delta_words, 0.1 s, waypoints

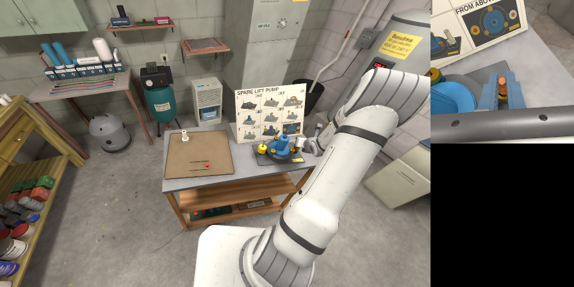R 471 627 587, 16 65 75, 98 0 -21, 10. Base. Camera 730, 0 74 67, 100 0 0

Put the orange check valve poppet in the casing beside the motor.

R down 7 tipaway 0 close 1 B501500500
